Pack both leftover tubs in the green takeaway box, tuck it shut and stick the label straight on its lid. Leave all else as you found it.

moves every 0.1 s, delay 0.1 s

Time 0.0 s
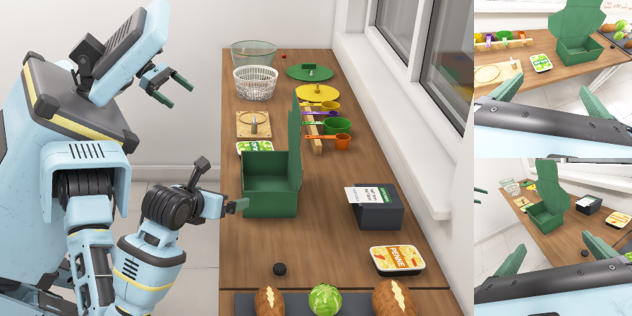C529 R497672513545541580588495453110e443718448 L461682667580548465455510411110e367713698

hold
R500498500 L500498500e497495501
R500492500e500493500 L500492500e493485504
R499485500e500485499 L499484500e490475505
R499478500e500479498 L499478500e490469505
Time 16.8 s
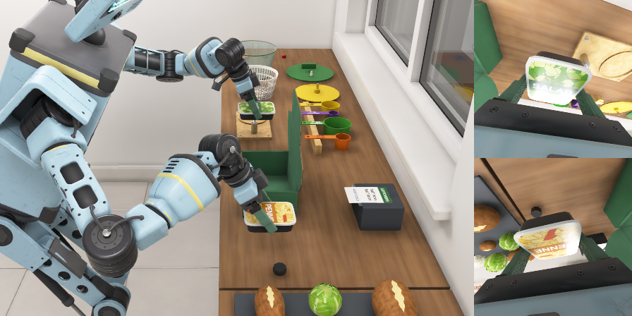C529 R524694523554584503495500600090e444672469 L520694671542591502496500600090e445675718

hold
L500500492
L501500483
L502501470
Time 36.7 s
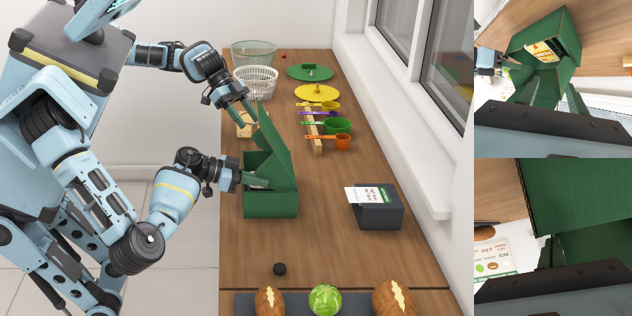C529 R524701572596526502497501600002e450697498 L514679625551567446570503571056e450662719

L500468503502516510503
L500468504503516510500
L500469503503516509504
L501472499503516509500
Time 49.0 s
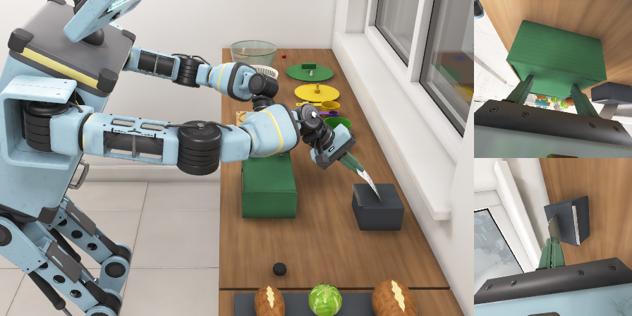C529 R583687572577564501436577499000e483646520 L525705615504574433600496501074e463672699

R465493516500500495500
R459499519500500497500
R456502520500501498500
R456503520500501498500e499501496
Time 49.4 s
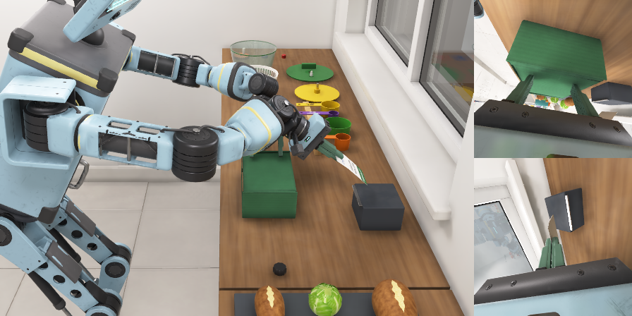C529 R567684579581558501442581499000e481647513 L525705615504574433600496501074e463672699

R455504520500500498500
R455503520500500498500
R456504520499501498500
R456503521499501497500
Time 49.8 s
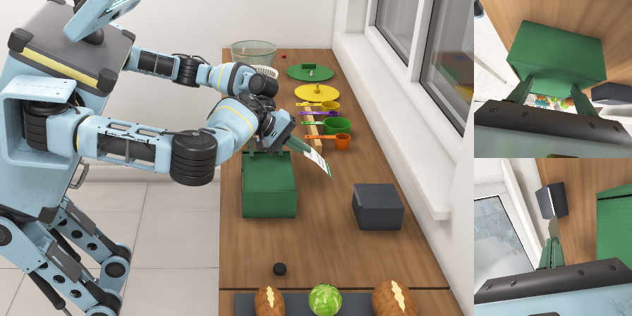C529 R550684586583555501445583500000e481648512 L525705615504574433600496501074e463672699

R456503521e503503515
R458503519500500498500
R463502517500501498500
R473502513500501499500
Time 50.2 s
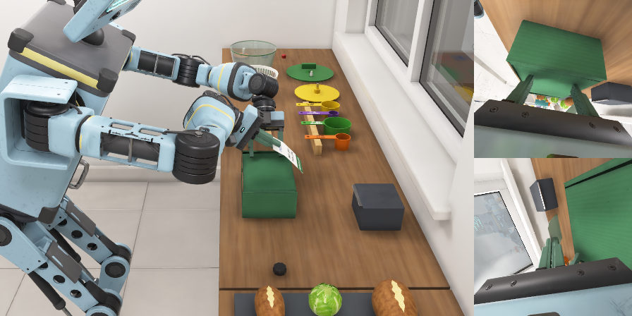C529 R528685596586551500449586500000e482651520 L525705615504574433600496501074e463672699

R483501509500500499500
R492501504
hold
hold
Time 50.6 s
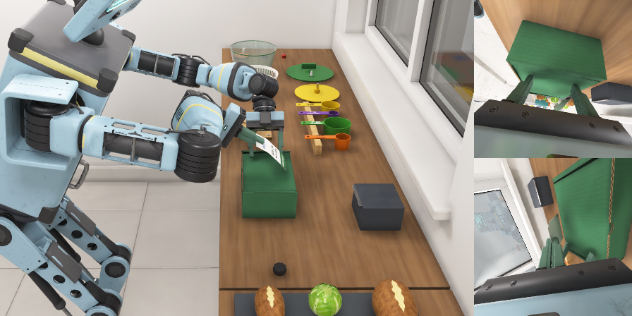C529 R521685599587550500450587501000e483652522 L525705615504574433600496501074e463672699

R501501500
hold
R501502499
R500506498
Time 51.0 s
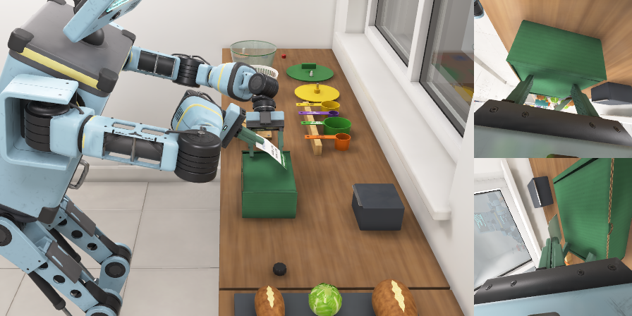C529 R521685599587550500450587500000e483652522 L525705615504574433600496501074e463672699

R499511496
R499515495500499500500
R498518496
R496518498e498506499
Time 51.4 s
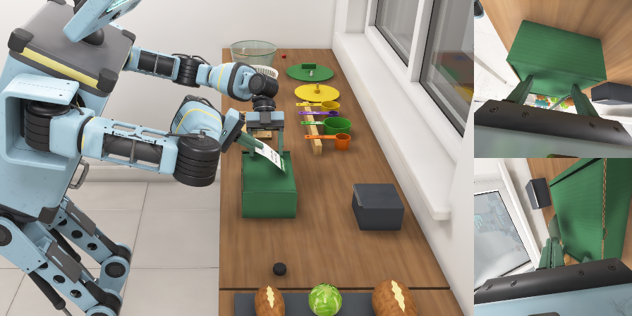C529 R521690597587550500450587500000e482655520 L525705615504574433600496501074e463672699

R495518500
R495516500
R496515500
R496512500
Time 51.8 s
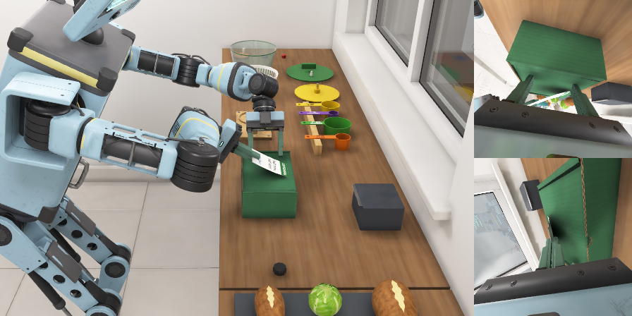C529 R518698597587550501450587500000e481659521 L525705615504574433600496501074e463671699

R497511500
R498509500
R498508500
R499506500
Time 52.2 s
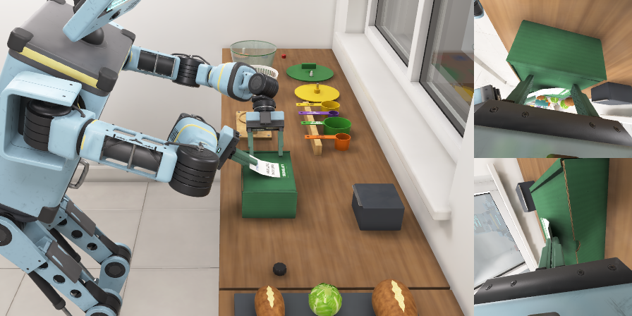C529 R517702597587550501450587500000e480661521 L525705615504574433600496501074e463671699

R500503500500500501514
R500501500
R500500500
hold
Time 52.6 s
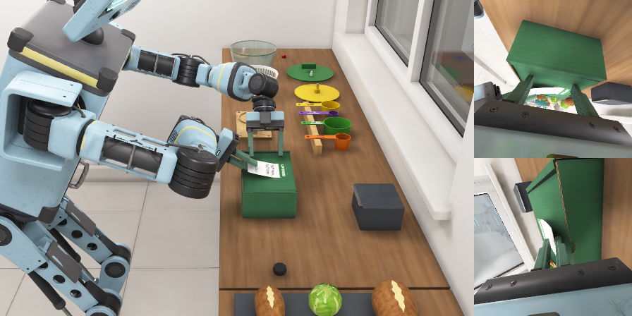C529 R517703597586550501450586500014e480662521 L525705615504574433600496501074e463671699

hold
hold
R498500500
R494499500
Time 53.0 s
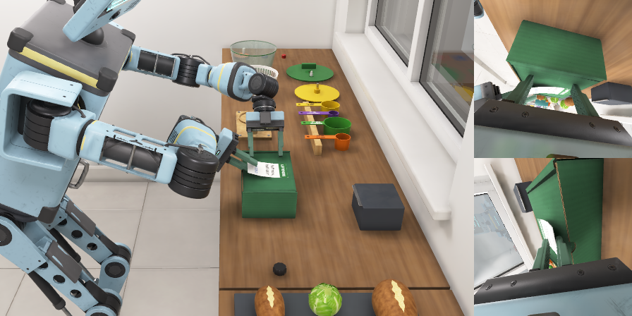C529 R516703597586550501450586500014e480662521 L525705615504574433600496501074e463671699

R490497500
R489494500500500501495
R498490500500500505500
R510488500500500508500
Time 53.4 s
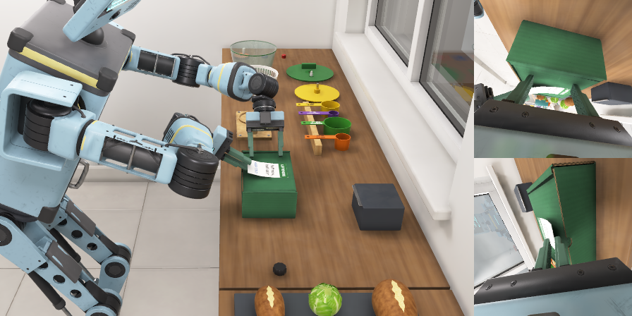C529 R512701597586552501448586500008e480662521 L525705615504574433600496501074e463671699

R525492500499500511500e504485495
R537497500500500513500e503486497
R543501500500500512500e502489499
R543505500500500511503
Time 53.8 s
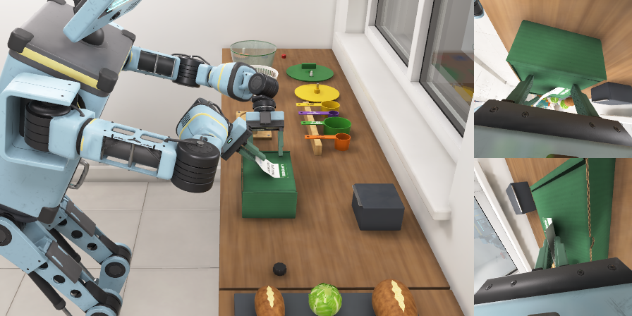C529 R526697597575567500433575500008e482655520 L525705615504574433600496501073e463671699

R540513499500500509497
R530512501500499506496
R518512501500500504500
R510512500
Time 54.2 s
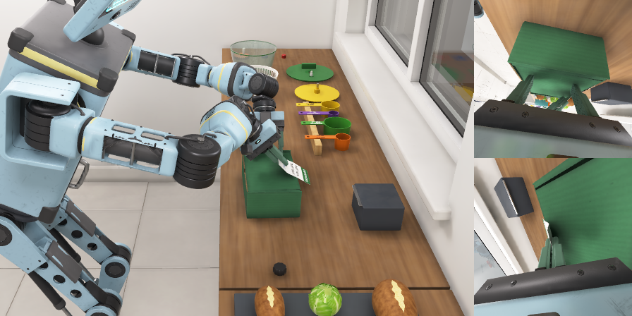C529 R539703597567574500426567499005e482656523 L525705615504574433600496501074e463672699

R505510500
R501506500
hold
hold
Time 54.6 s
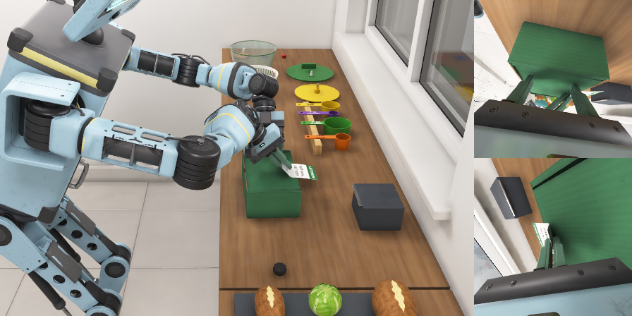C529 R540704597567574500426567500004e482657523 L525705615504574433600496501074e463672699

R498505500
R494505500
R486505501
R478506501
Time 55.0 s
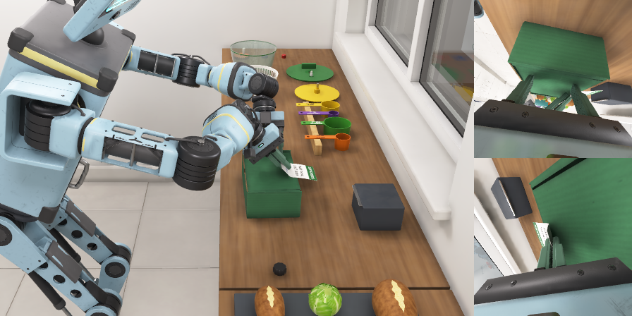C529 R539704597568574500426568500003e482657523 L525705615504574433600496501074e463672699

R472507500e499502494
R469507500
R467507501
R467507501
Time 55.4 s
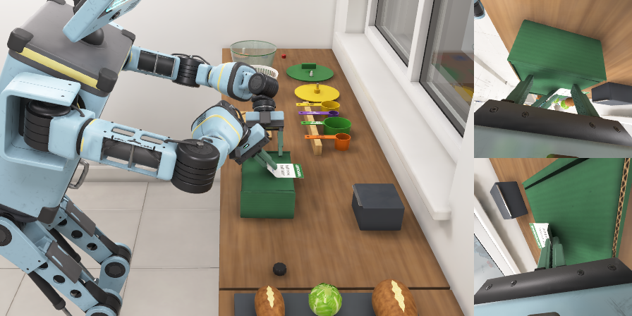C529 R527705597568573500427568500002e481658520 L525705615503574433600496501074e463672699

R468507501
R471507501
R477507501
R483508501
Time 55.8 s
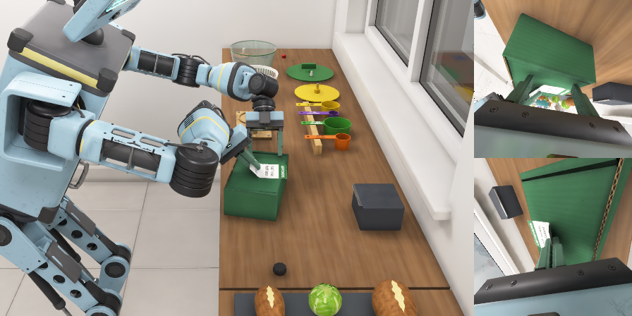C529 R517705597569573500427569500003e481660520 L525705615503574432600496500075e463672699

R488508500500499503500
hold
hold
R494502500 L502503501
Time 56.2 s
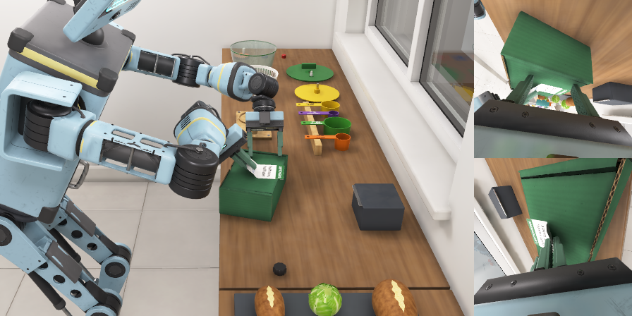C529 R516705597569572500428569500004e480660520 L525705615503574432600496500074e463672699

R494496498499499504512 L502496502501499500505
R496486492e501488492 L501485506e501489507
R499478484500500501531e500484483 L498473511500499499513
R501474473e497483472 L494468520
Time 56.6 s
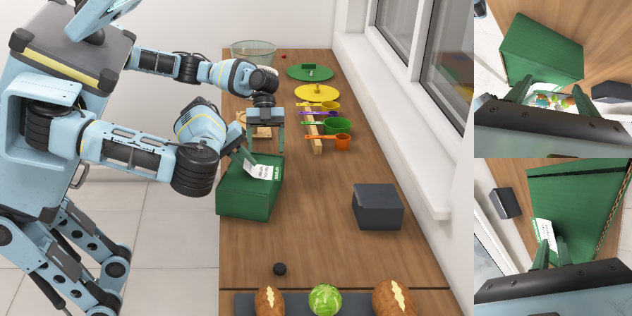C529 R514699594567574500426567499030e481656516 L525699618504574433600496501092e463668702

R502474463500500500540 L492466527500500500513
R503475457500500500530 L492467530
R504475455500500500540 L492470529500500500505
R504477457500500500528 L494478522
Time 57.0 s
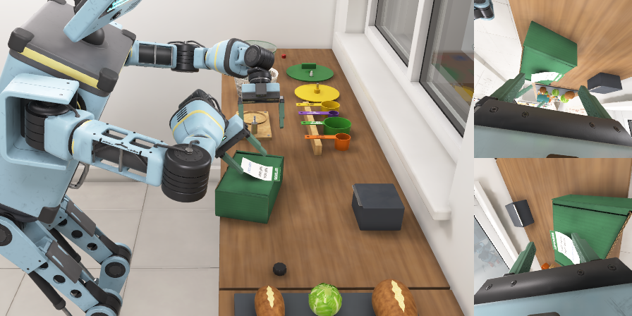C529 R516689578567574501426567499079e478651503 L522686628504574433600496501110e460663709

R503479461500500500524 L496485514
R502484471 L498493507
R502490481e490490483
R501496491
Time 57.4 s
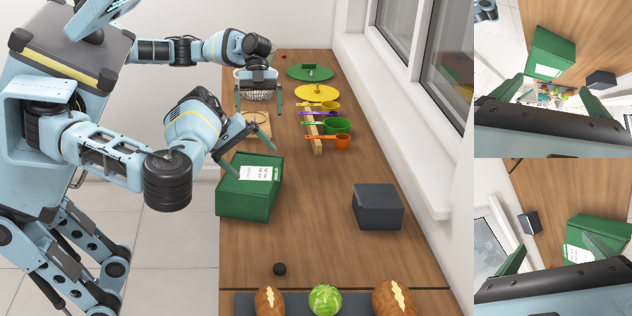C529 R517681563567574501426567499110e470646487 L520680634504574433600496501110e457660713

hold
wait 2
R500500500
B502500500
B510500500
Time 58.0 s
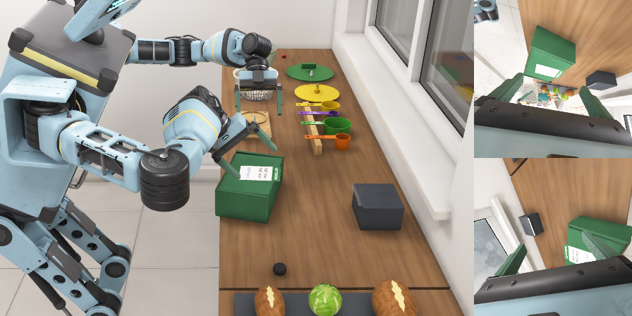C529 R517680562567574501426567499110e469644485 L520680634504574433600496501110e457660713

B524500500
B536500500
B540500500
B532500500
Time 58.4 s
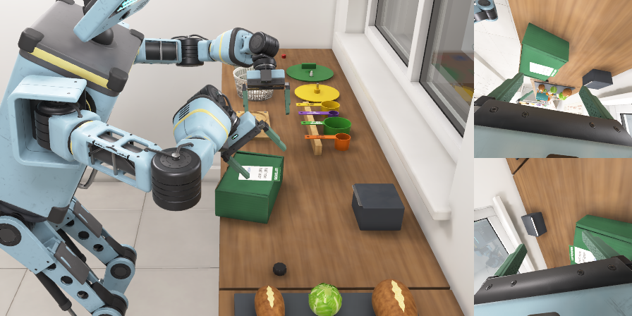C529 R525680562567574501426567499110e478644485 L529680634504574433600496501110e466660714

B516500500
hold
hold
hold
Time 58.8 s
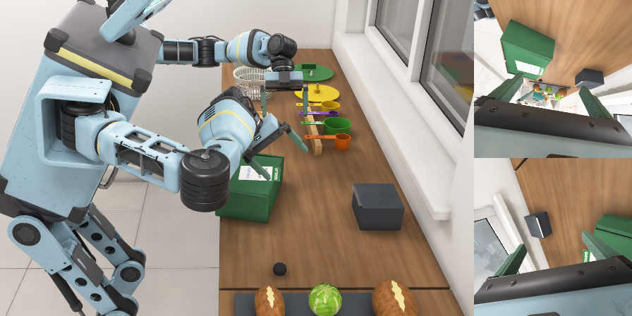C529 R535680562567574501426567499110e487644485 L538680634504574433600496501110e475660714

hold
hold
R500500500
hold
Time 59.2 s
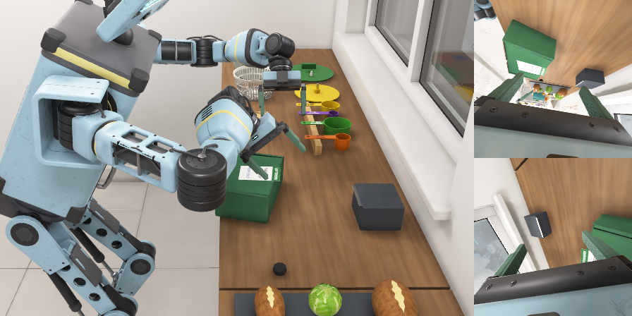C529 R535680562567574501426567499110e487644485 L538680634504574433600496501110e475660714

hold
hold
R501504501502501502491
R502509503504501504469
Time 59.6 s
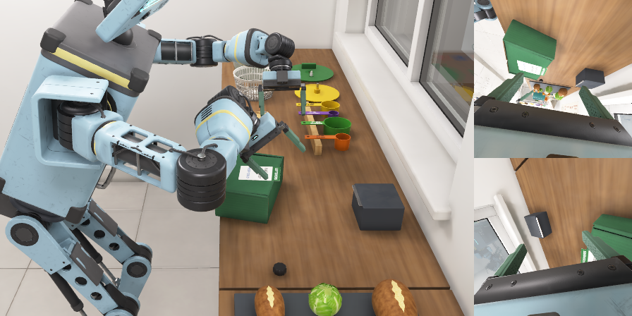C529 R535680562567574501426567499110e487644485 L538680634504574433600496501110e475660714

R503517505507502508500
R504522507510503511474
R504523508512503512500
R504520507513503513492
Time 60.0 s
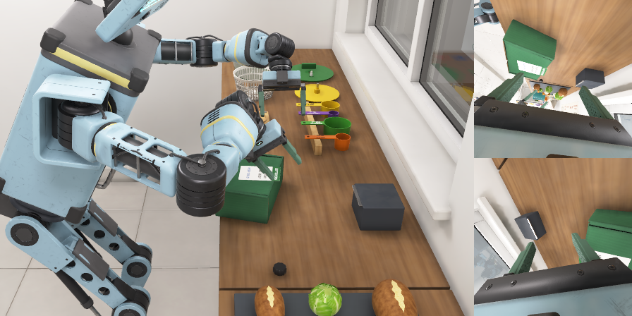C529 R536688565557582508418556510061e486650486 L538680634504574433600496501110e475660714

R502515505513503514500
R500511505513503513500
R499508505513503513500 L498503497500501500500
R499506504512503513495 L495506493500502500491
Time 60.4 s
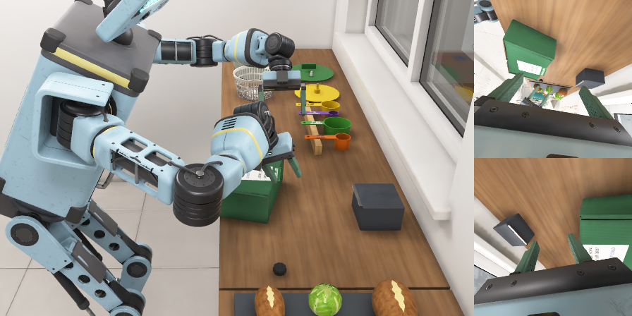C529 R537695568540589523409535523057e484654484 L538680634504574433600496501110e475660714

R499505503512503513500 L491511487500504500500
R499505503513504513500 L488515483500505500489
R499505504513504514500 L485518479500506500500
R499505504513503514496 L484519478500507500493
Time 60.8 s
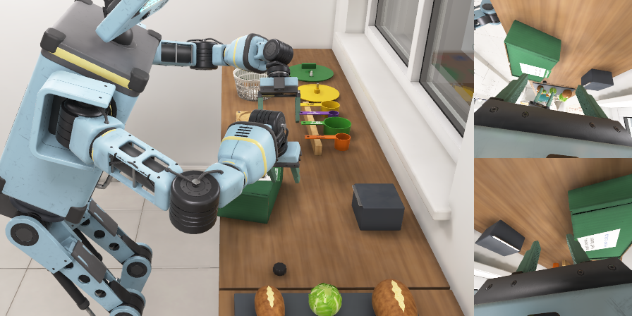C529 R536697569523590538406510533052e483657483 L533686628500574433600496495094e475664711

R499505505513503513500e497507499 L484520478500507500500
R500505504513503513497 L484520477500507500493
R500505504512503513500 L484520477500507500500
R500504504512503513500 L485519478500507500495
